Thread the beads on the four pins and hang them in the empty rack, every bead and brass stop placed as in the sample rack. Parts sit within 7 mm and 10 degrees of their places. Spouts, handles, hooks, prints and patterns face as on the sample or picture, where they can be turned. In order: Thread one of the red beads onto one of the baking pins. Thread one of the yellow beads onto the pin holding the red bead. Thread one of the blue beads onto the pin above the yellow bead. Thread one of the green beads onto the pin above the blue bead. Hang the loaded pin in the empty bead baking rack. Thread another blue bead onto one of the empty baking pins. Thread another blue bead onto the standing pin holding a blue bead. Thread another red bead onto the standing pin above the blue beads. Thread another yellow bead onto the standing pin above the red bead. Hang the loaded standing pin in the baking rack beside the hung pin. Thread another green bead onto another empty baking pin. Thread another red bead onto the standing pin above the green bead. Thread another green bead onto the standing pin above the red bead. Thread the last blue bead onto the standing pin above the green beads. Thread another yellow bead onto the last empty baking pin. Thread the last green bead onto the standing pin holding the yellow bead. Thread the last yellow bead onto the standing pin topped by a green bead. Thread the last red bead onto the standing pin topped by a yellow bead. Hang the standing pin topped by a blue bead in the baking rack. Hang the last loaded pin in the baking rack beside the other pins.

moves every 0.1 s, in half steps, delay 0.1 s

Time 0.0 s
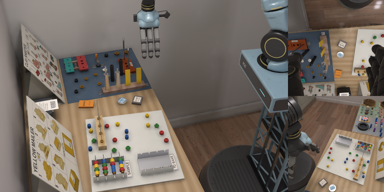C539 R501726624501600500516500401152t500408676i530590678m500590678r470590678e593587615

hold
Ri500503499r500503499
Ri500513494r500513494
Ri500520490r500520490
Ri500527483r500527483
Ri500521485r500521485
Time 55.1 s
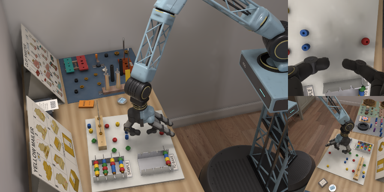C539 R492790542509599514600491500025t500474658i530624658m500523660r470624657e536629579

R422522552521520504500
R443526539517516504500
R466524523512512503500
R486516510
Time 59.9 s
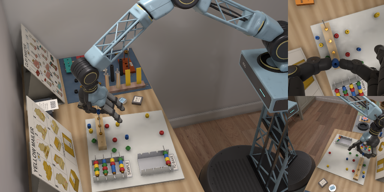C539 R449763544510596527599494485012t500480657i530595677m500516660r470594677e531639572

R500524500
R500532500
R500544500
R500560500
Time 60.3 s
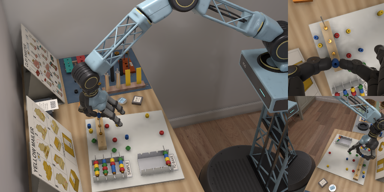C539 R449769544510596527599494485012t500480657i530595677m500516660r470594677e530641572

R500570500
R500574500
R500574500
R502562501
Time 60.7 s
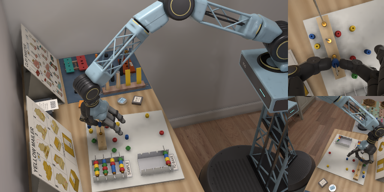C539 R449785544510596527599494484012t500480657i530595677m500516660r470594677e525651570

R500548500t500502499m500496498
R500524500t500501500m500498500
R500508500t500499500m500501500
hold
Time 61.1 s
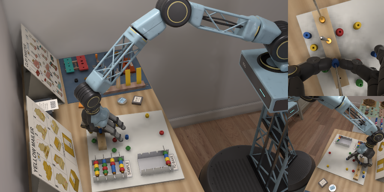C539 R449791544510596527599494485014t500479658i530595677m500516660r470594677e524655570

Rt500499500
R500500500t500499500m500501500
Rt500496500m500503500
Rt500494500i500510495m500507499r500510495
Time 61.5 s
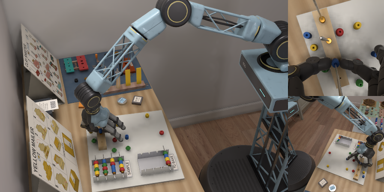C539 R449791544510596526599494485017t500478658i530595677m500518660r470594677e524655570

Rt500496500i500517491m500505500r500517491
Rt500499500i500517490r500521487
Ri500513491r500518487
Rr500513490
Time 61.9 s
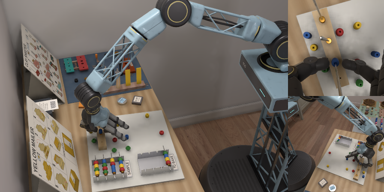C539 R449791544510596526599494485025t500474657i530612667m500523660r470615664e524655570

Ri500507494r500508493
Rr500505496
hold
Ri500506495
R500492500
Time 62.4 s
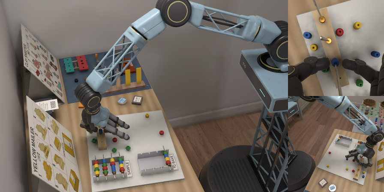C539 R449791544510596526599494485025t500475658i530614666m500523660r470625657e524655570

R500476500
R500450500496504502500
R500424500492510504500i500505496
R502402501488516507500
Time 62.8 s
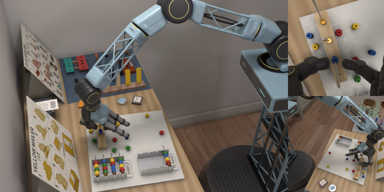C539 R449782544509597524598495482025t500475658i530615665m500523660r470625657e526649572

R501390503488518507500i500505496
R506396502487518506500i500505496
R517416499488516504500i500505496
R539452499489514502500i500505495
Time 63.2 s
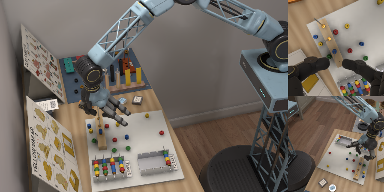C539 R450763544506599515596498471025t500475658i530621661m500523660r470625657e533634578

R560494499491514503500
R575534499488514504500i500504496
R580562498486516503500
R577582500486518503500
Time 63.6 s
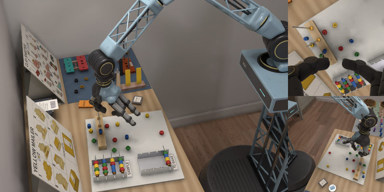C539 R464767543505600507592498461025t500475658i530621661m500523660r470625657e539625583

R569594500486518503500
R559598498488514504500
R545600501492508502500i500505496
R531588501
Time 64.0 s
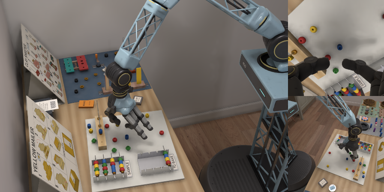C539 R476786543503600499588497452025t500475658i530622660m500523660r470625657e537628585

R517568499i500503497
R506540499
hold
hold
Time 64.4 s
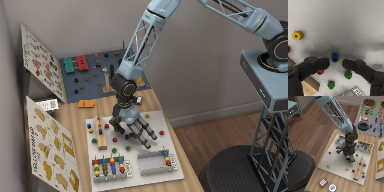C539 R478796543503600498588496452025t500475658i530625657m500523660r470625657e533634583

hold
hold
R500510500
R502522501
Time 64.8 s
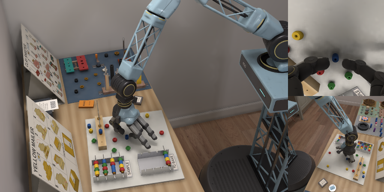C539 R478796543503600498588497452025t500475658i530625657m500523660r470625657e533634583

R503526499
R500522500
hold
R499504502
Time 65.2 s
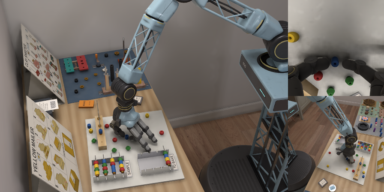C539 R478800543503600498588496452025t500475658i530625657m500523660r470625657e531637583

R500500500
Rt500503500m500496500
Rt500505500m500495500
Rm500495500
Rt500504500m500495500
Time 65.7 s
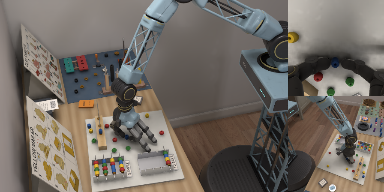C539 R478801543503600498588497452018t500478658i530625657m500519660r470625657e531637582

Rt500503500m500496500
Rt500498500m500499500
Rt500500499i500498502m500497498r500499501
Rt500502498i500493506m500494496r500495504
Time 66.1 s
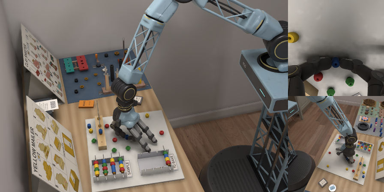C539 R478800543503600498588497452015t500479658i530625657m500517661r470625657e531637582

R500494500i500493506m500495497r500492507
R500484500t500504499i500492506m500495498r500493506
R499466502i500492506r500492506
R497450501i500492506r500491506
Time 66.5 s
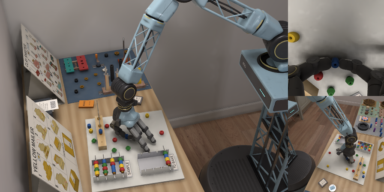C539 R478799543503600498588497452013t500480657i530616664m500515659r470617663e532635583

R490430501i500492505r500493505
R478414500i500492505m500494498r500492505
R464402500i500492505r500492505
R451404501i500492505
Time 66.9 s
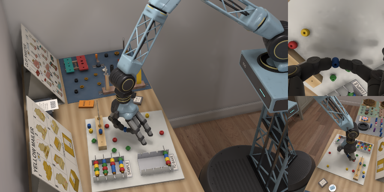C539 R476786543503600498588497452012t500480657i530607670m500516660r470609669e536629585

R440410501i500493504r500495503
R428418500
R422428501
R420442502
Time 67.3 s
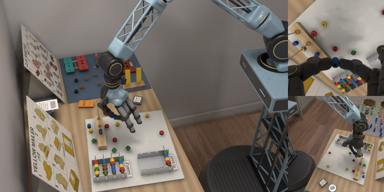C539 R464768543503600498588497452012t500480658i530599675m500515660r470601674e539624588

R430460501500502500500i500498501r500499500
R447480501
R469496499
R486500500r500497501
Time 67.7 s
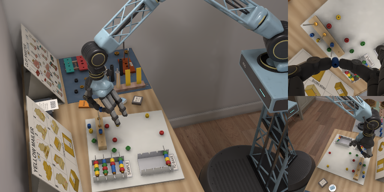C539 R451759544503600498587496452012t500480658i530598675m500515660r470600674e536629588

hold
Ri500499500r500496501
hold
R500504500
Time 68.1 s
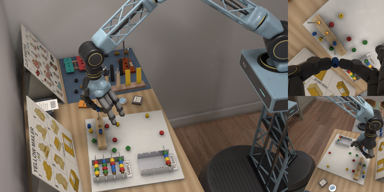C539 R449759544503600498587496452012t500480658i530596676m500515660r470595676e536630588

R500514500i500498500
R502526501
R502530501
R502528501
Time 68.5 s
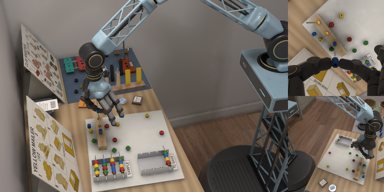C539 R449762544503600498587496452012t500480658i530594676m500515660r470595676e534632588

R500524500
R500526500
R500540500
R500558500
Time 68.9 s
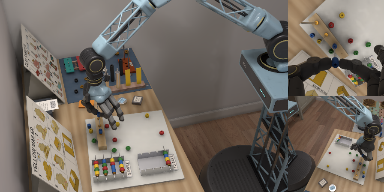C539 R449768544503600498587496451012t500480658i530594676m500515660r470595676e532635588

R500572500
R500574500
R502566501
R500552500m500496499
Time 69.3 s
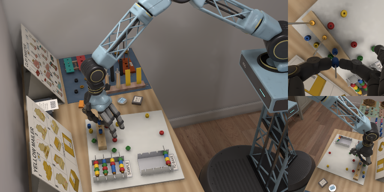C539 R449782544503600498587496451012t500480658i530594676m500515660r470595676e528643586

R500528500t500501500m500499500
Rt500499500m500500499
Rm500500499
Rt500499500m500501500
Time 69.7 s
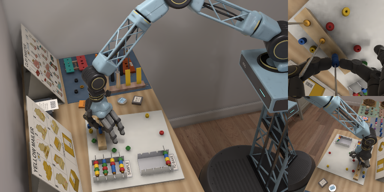C539 R449787544503600498587496451014t500479658i530594676m500516660r470595676e527645586

Rt500499500m500501500
R500500500t500496500i500504498m500504500r500504498
Rt500492500i500512494m500508500r500512494
Ri500516491m500508500r500520489
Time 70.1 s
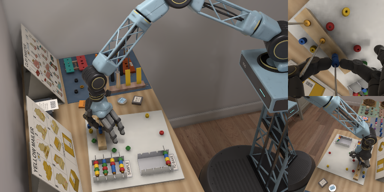C539 R449787544503600498587496451019t500477658i530596675m500519660r470597675e527645586

Rt500497500i500520488r500517490
Rr500514491
Ri500510493r500511492
Ri500508494r500507494
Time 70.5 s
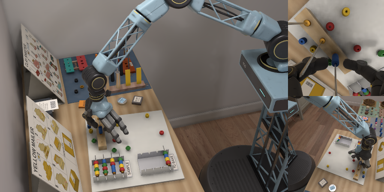C539 R449787544503600498587496451030t500472658i530616664m500526660r470616664e527645586

Ri500506495r500504496
Ri500504497r500503497
Rr500503497
Ri500501499
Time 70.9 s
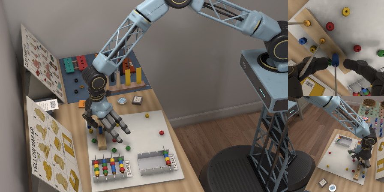C539 R449787544503600498587496451030t500472658i530624657m500526660r470621660e527645586

hold
R500490500r500503497
R500476500i500503497
R500450500495504504500r500503497
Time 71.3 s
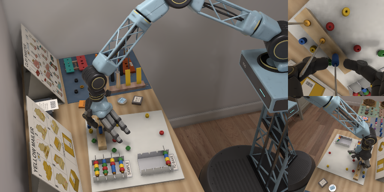C539 R449786544503600498587497451030t500472658i530622660m500526660r470619662e528644586

R502426501487514508500r500503497
R503404502479522513500r500503497
R509396501477524513500r500503497e554416548
R522412496475522512500e557420545
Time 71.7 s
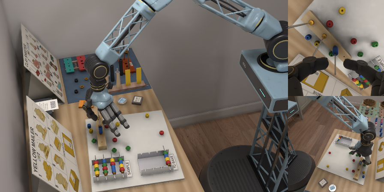C539 R449773544497600491583497445030t500472658i530622659m500526660r470617664e533634591

R544442488477520509500r500505496e553432540
R559490487477520509500e540454541
R568538485474522509500r500506495
R559578487474520509500r500505496
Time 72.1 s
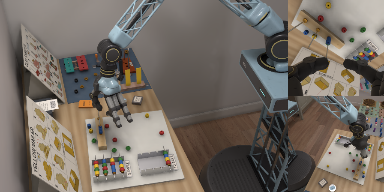C539 R458762541485596475573493432030t500472658i530622659m500526660r470620661e544620601

R538600494477518506500r500504496
R517612497482512505500
R506614499r500502498
R503600499
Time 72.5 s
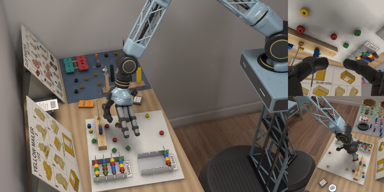C539 R464781539478591464565487425030t500472658i530622659m500526660r470624658e537631608

R500574500500500500500
R499544502
hold
R501504498
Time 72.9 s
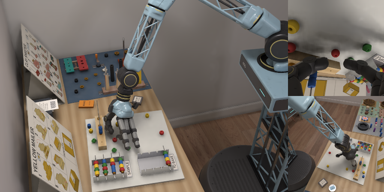C539 R464795539478591464565486425030t500472658i530622659m500526660r470625657e533639608

hold
R500500500
R500500500
R501510498
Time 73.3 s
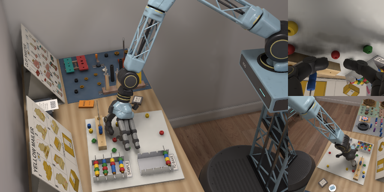C539 R464795539478591464565486425030t500472658i530622659m500526660r470625657e533639607

R502520497
R502524497
R501520498
R503514499
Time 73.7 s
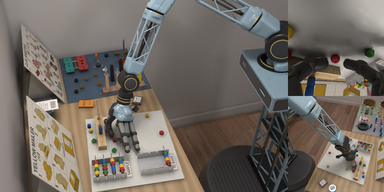C539 R465799538478591464565486425030t500472658i530622659m500526660r470625657e531641606

hold
R500500500
Rt500502500i500502498m500498500
Rt500505500m500494500
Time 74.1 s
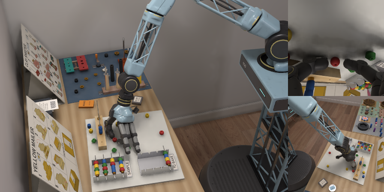C539 R465799538478591464565486425030t500472658i530622659m500526660r470625657e531642606

Rt500508500m500491500
Rt500509500i500503497m500495500
Rt500503500m500494499
Rt500498500
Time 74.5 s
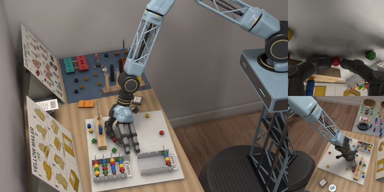C539 R465799538478591464565486425015t500480658i530621660m500519661r470625657e531642606

Rt500498499i500503497m500496498r500499501
Rt500501498i500499501m500495497r500493506
R500498500i500495504m500496498
R500490500t500504499i500492506m500495499r500492506
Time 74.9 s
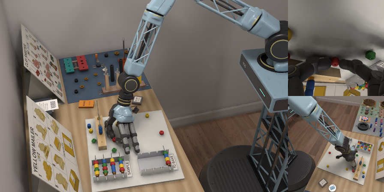C539 R465799538478591464565486425014t500478657i530619662m500516659r470620661e531642606

R500478500i500492506r500492506
R500460500i500492506r500492506
R502444501t500504498i500492505m500494497r500492505
R500422500i500496503r500492505
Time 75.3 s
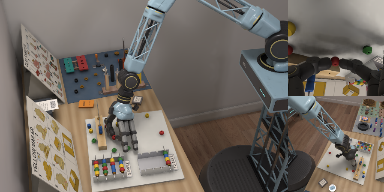C539 R465794538477591464565486425014t500479658i530610669m500516660r470612667e532639607

R497406501r500492505
R489398502500492500500i500498501r500492505e542446520
R481402507501484498500i500500499r500492504e534464535
R466410511499474497500e521490548
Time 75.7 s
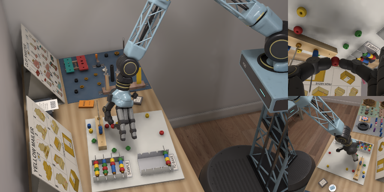C539 R463773539479591463569487429014t500479658i530603673m500516660r470600674e542626611

R453420517499468497500
R443434520498466499500r500496501
R442448519500468500500
R452472514497476501500
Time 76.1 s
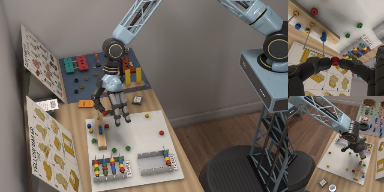C539 R453759543488591460583486445014t500479658i530602674m500516660r470595676e542630620

R466492508497484501500
R484504506500492500500
R494502501500496500500
hold
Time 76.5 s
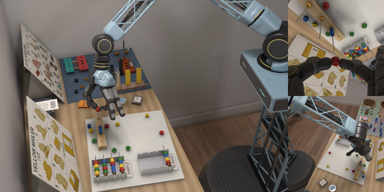C539 R449758544492591458587486452014t500479658i530602674m500516660r470594676e539635622

hold
hold
R502512501
R502522501
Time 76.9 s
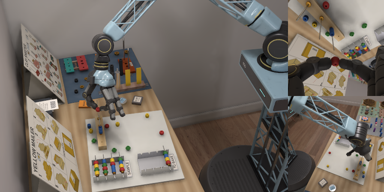C539 R449758544492590458587486452014t500479658i530602674m500516660r470594676e539635622

R502530501
R500526500
R501524498
R500522500
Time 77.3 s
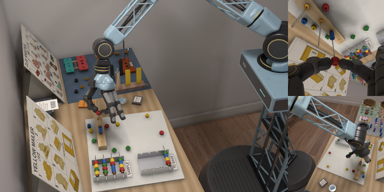C539 R449764544492590458587486452014t500479658i530602674m500516660r470594676e538638622

R500530500
R500540500
R500556500
R500564500
